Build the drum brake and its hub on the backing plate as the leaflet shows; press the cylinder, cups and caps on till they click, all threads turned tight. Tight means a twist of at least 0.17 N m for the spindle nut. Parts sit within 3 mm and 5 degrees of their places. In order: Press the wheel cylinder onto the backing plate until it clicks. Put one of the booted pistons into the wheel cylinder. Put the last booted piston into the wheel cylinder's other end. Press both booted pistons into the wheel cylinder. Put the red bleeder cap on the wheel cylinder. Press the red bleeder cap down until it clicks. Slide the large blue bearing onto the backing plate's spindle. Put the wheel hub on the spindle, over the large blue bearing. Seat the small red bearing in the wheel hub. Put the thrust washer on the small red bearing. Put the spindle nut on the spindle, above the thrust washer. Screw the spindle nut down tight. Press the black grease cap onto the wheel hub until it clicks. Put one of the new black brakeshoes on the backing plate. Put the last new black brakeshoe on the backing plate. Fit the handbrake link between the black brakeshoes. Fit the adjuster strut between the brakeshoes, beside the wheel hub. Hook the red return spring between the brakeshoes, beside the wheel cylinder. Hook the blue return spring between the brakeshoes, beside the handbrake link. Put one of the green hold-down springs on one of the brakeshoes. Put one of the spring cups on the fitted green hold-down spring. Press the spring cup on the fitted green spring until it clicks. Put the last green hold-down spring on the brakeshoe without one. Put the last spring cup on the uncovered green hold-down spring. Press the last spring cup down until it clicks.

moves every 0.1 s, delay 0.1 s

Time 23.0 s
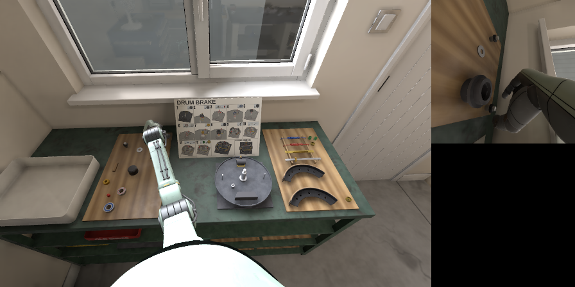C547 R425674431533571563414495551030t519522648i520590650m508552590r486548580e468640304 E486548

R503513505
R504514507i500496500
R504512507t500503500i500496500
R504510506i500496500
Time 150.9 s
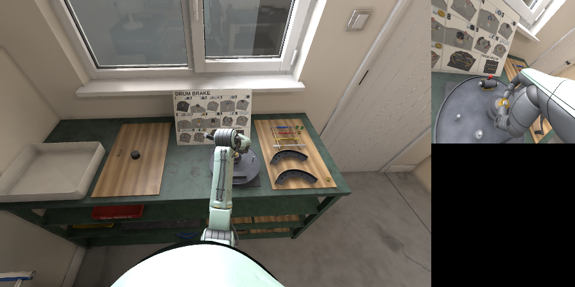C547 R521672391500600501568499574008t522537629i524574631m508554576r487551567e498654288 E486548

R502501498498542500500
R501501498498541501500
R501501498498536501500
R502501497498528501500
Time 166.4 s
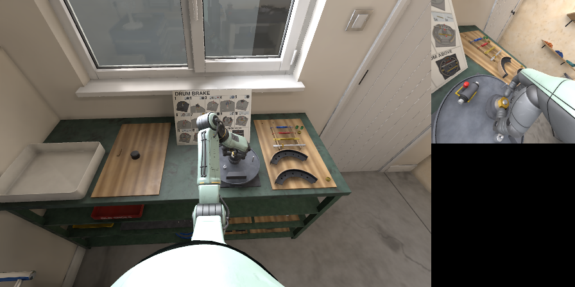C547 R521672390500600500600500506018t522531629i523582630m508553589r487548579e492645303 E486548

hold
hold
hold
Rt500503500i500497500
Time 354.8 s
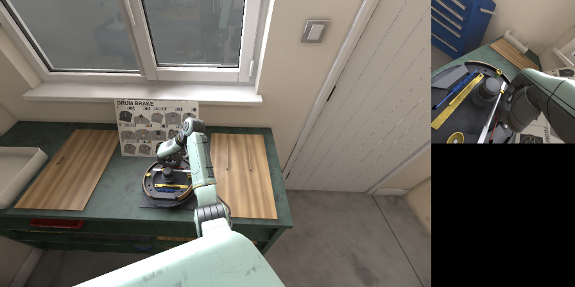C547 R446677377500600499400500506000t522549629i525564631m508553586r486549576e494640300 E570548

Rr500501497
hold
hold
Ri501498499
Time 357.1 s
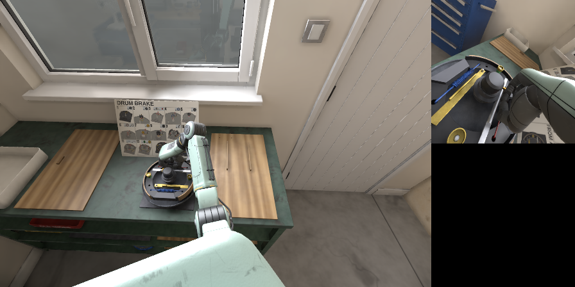C548 R446680378500600500400500506000t522548628i526564631m508553582r486549573e495641299 E570548

R500473499500501500500t496473508i495529507m500500507r500499506
R500467494500505500500t497480504i497518503
R500464487500511500500t499490502
R500464481500515500500
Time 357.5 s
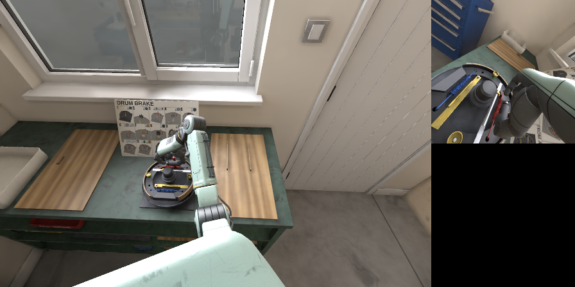C548 R446670377500600500400500510035t518519638i520595640m508552589r486548579e494640299 E570548

R501466479500517500500t501500500
R501468478499518500500t502501500i499499500
R501468478499518500500
R500468479499518500500i500499500
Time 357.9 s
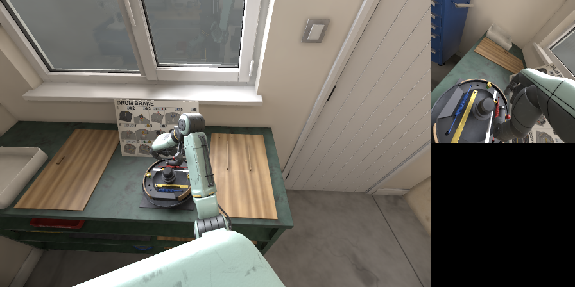C548 R447655368500600501406499534039t519516639i520596640m508553590r486549580e494645293 E570548

R500469480499517500500
R501474482499515499500
R500480486499511499500
R500487492499507500500
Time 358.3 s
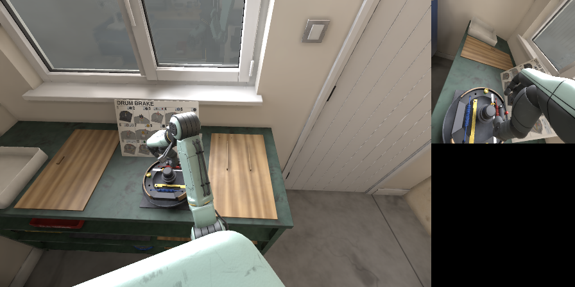C548 R447641359500600501418499557038t519517639i520595640m508553590r486549580e492647290 E570548

hold
hold
hold
hold
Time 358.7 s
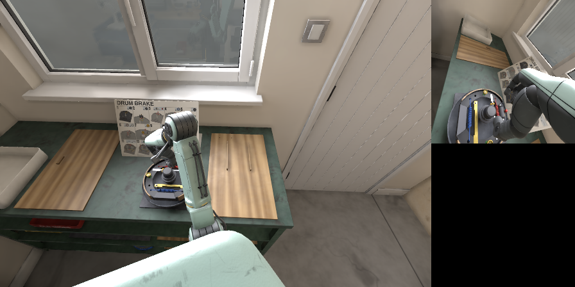C548 R447638357500600500422500562038t519517639i520595640m508553590r486549580e491647290 E570548

hold
hold
hold
hold
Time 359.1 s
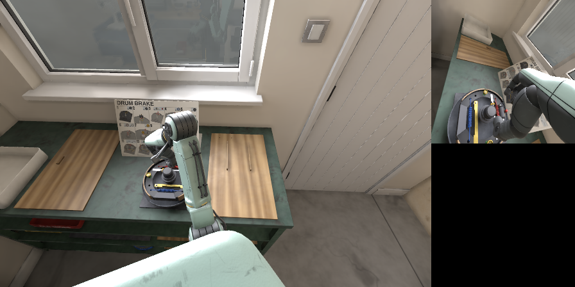C548 R447638357500600500422500562038t519517639i520595640m508553590r486549580e491647290 E570548

hold
hold
hold
hold
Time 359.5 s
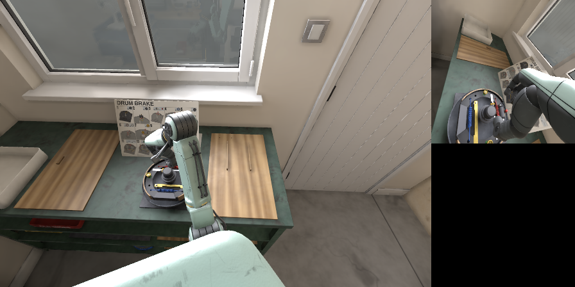C548 R447638357500600500422500562038t519517639i520595640m508553590r486549580e491647290 E570548

done
